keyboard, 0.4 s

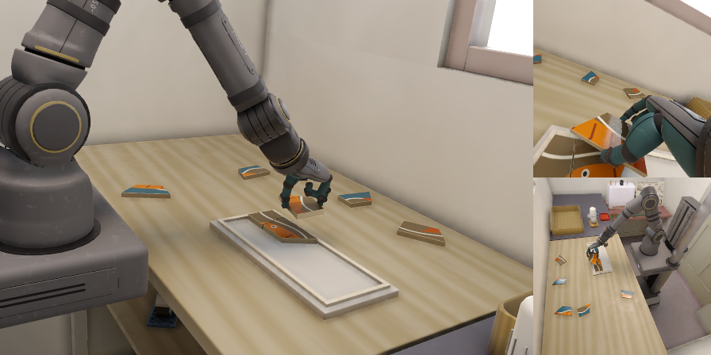R 96 357 923, -8 93 37, 97 -2 24, 35, tips 12 6 105, 13 68 105, 5 37 53. Base. Camera 431, 3 33 95, 100 -8 0

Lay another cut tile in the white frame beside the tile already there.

> d16 f15 s56 k1 q14 x16
